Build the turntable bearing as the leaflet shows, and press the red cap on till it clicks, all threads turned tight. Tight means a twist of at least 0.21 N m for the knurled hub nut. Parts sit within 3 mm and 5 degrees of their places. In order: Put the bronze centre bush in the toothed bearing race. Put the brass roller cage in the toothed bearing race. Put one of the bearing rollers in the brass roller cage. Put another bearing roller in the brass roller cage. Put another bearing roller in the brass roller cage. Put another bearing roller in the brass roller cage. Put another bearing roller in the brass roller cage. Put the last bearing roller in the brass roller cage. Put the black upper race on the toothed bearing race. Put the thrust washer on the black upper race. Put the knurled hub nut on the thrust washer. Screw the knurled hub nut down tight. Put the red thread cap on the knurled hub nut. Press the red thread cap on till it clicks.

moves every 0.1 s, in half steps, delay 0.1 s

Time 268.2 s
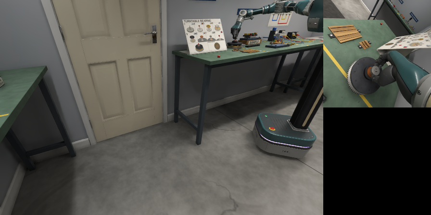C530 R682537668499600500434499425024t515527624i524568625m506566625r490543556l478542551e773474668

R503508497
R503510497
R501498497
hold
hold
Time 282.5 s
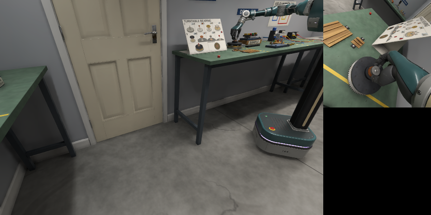C530 R682539668501600501412501452027t515526625i524569626m506568626r490541566l478539559e781481668

R501500497500584500500m500490496r500500497
R500500496502582499500i499490497m499489496r500500497l501500498
R500498496503582501500t502515496l501501498
R501498497501586502500i499491498r500500497l500500498
R501498497501592502500t503515496m500491497l500500498
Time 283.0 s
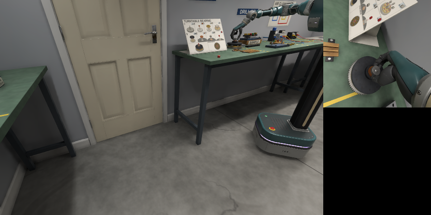C530 R682539667501600500403501523024t514528624i524568625m506567625r490540561l479540555e788481668

R499498498501598502500r500501497l500500498
R499498498501608502500
R499498498500616500500
R499498496500618500500r499501498l500501499
R499498498502612499500t501512497i499494498m500494498r500501499
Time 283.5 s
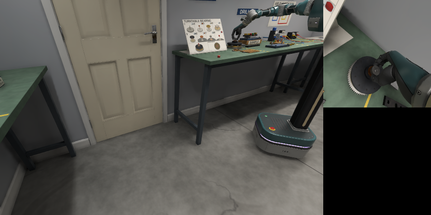C530 R682539667500600500457500590024t516527624i524567625m506566625r490541558l479540553e773481668

R499498498502572499500t501505499i500498499m500498499r501500500l501500500
R499498498502522499500t501500500i500501500m500501500r500499501l500499501
R502496499500460500500t502499500i500502500m500501500
R502498499497412499500t502499500i500503500m500502500
R504498499497388499500t501499500i500503500m500502500
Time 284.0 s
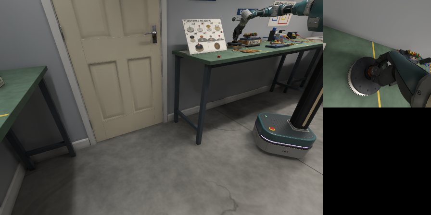C530 R682539667500600501497499600028t515525625i524568625m506568625r490541558l478540553e762482667

R503500497500382500500t499495500i500505501m500505500r500500501l501500501
R501498497501386502500r500499503l500500503
R499498498500394500500t499497500i499502500m500503500r500500506l500500503
R501498497498404501500r500500505
R501498497498412501500l500500502
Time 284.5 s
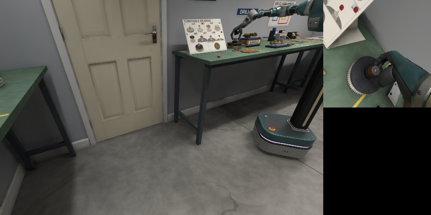C530 R682539667501600501416501554038t515520625i524573626m506573625r490540561l478540555e784482668

R501498497499418503500r500500502
R499498498499420503500r500500502l500500502
R499498498498420501500
R499496498498420501500t500502500i500499500m500499500l501499502
R499496498498416501500t500506500i500494500m500495500
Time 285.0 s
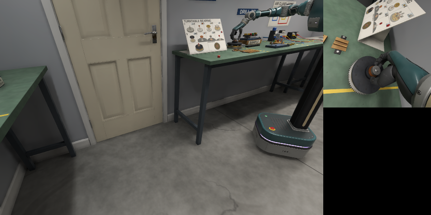C530 R682539668501600500401501484038t515520625i524573625m506573625r490540566l478540558e787483668

R501498497498408501500t500506500i500490500
R500498496499426503500t500506500i500495500m500495500
R500498496501494502500t500505500i500500499m500494500
R503498497502562499500t500502499i500497499m500499499
R505498496502590499500t500508498i500494499m500498499r500500499
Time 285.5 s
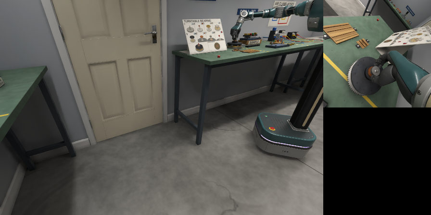C530 R681539668500600500424500435027t515525625i524568626m506567626r490540566l479539559e777485668

R503498497503588501500t502513496i499491498m500494497r500500497l500500498
R502500499501584502500t502515496i498490498m500490497l501500497
R502500499501584502500m500490496r500500497
R501498497501582502500m500491497r500500497l501501497
R501498497502584499500r500500497
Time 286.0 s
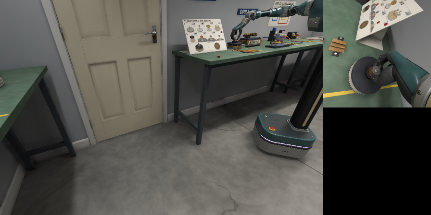C530 R682539667501600500400501505024t515528624i524567626m506567625r490540563l479539557e788483667

R502498499500590500500r500500497l500500498
R500498500501598502500r500500497l500500498
R501498497503606501500
R501498497502612499500
R501498497500618500500t501515496r500501498l500501498
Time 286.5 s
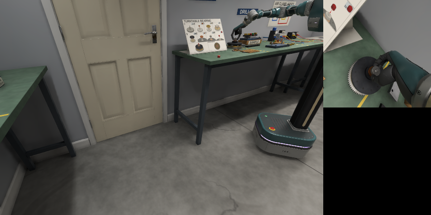C530 R682539667500600500435500576024t516527624i524566626m506567625r490540559l479540553e780485668

R501498497500618500500
R501498497502586499500
R503496497502540499500m499493497r499501499l500501499e457456495
R504496499502510499500
hold
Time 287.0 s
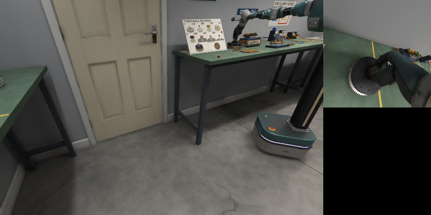C530 R681539667500600500508500600024t514527624i524566626m506567625r490541557l478541551e759485666

R504498499t502516496r500502499
Rt502514497i499492498r500501500
Rt501506499i500497499m500497499
R503498497500496500500t499500500i500501500m500501500r500499500
R501498497500466500500t500499500r500499500
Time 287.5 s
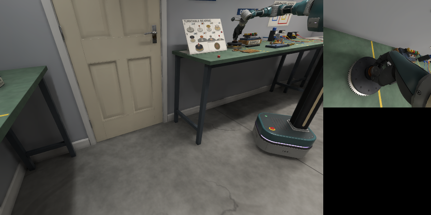C530 R682539667500600500508500600025t515526625i524566626m506566625r490543556l478541551e759482666

R502498499500422500500t500499500i499502500m500502500
R504498499500392500500t500498500i500502500m500502500
R504498499500382500500t499497500i500504500m500504500
R501498497500386500500t499495500i500505500m500504500r500499504l501498502
R499498496500394500500t499497500l500498505
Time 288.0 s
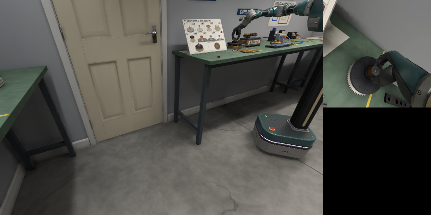C530 R682539668501600500446500584032t516523625i524570626m506570625r490542556l478541551e776482668

R500498496498400501500m501502500r500499507l500499504
R501500497498408501500l500499506
R501498497499414503500r500500504
R499496498499418503500r500500502
R500496500499418503500r500500502e486496503
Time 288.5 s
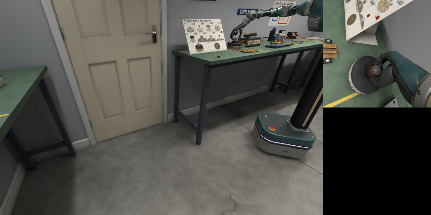C530 R682539667501600500401501515038t515520625i524573626m506573625r490540564l478539558e788483668

R499498498501418502500
R499498496500412500500t500507500i500493500m500494500l501500501
R500500496500404500500t500506500m500489500
R500496496498422501500t500506500i500493500m500495500
R502498495498492501500t500505500i500498500m500500499
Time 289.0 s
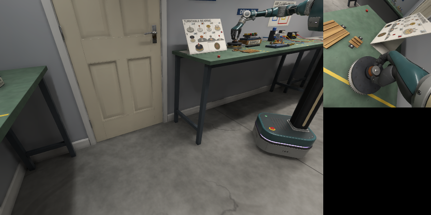C530 R682539668501600501418501443029t515525625i524569626m507568626r490540566l479539560e779483668

R505498496500562500500t500505499i500496499m500498499
R505498496503590501500t501511497i499494498m500494498r500500498l500501498
R503498497503588501500t503515495i499491497m499491497r500500497l500500497
R501498497502584499500t503515495i498490497m499489496r500500497l501500497
R501498497500584500500t503515496r500500497l501500497
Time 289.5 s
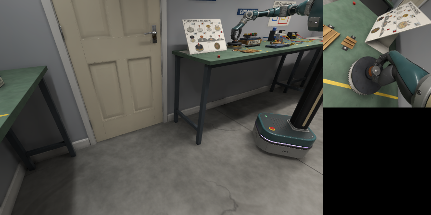C530 R682539667501600500403501476025t514527624i524567626m506568625r490540564l479539558e786483668

R501498497501582502500m500490497r500500497
R501498497503584501500r500500497l500500498
R501496497503590501500r500500497l500500498
R501496497503596501500
R501496497501604502500r500501497l500501498
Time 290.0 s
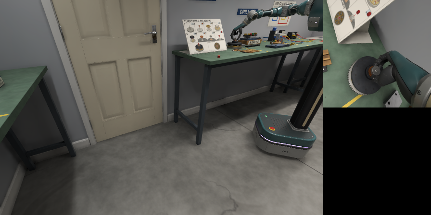C530 R682539667501600500412501548025t515527624i524567626m506567625r490540560l479539554e786483668

R499498498500614500500
R499496498500618500500e392482496
R501496497502618499500t501514496i499492498m500492497l500501499
R501496497504586499500t501506499i500497499m500497499
R501496497502538499500t501500500i500501500m500501500l500500501
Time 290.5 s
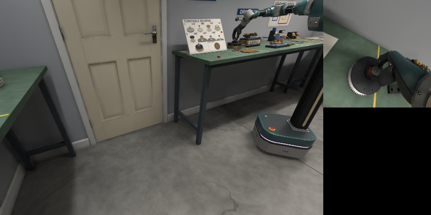C530 R682539667500600500490500600025t515526624i524566625m506566625r491541557l479540552e764482667

R503496497500476500500t501499500i500502500m500501500l500499501e519494506
R504498499498424501500t501499500i500502500m500501500r500500501
R504498499499392498500t501499500i500503500m500502500
R502498499499382498500t500497500i500504500m500504500
R501498497500386500500t500496500i500504500m500505500r500500503l501499503
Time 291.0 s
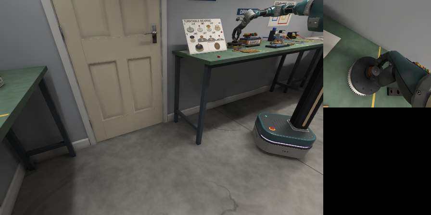C530 R682539667500600500465500594030t515524625i524569625m506568625r491541558l478540553e771482668

R501500497498394501500r500500504
R501500497498400501500
R499498498499408503500l500500502
R501498497499414503500r499500502
R501500497498418501500l500500502
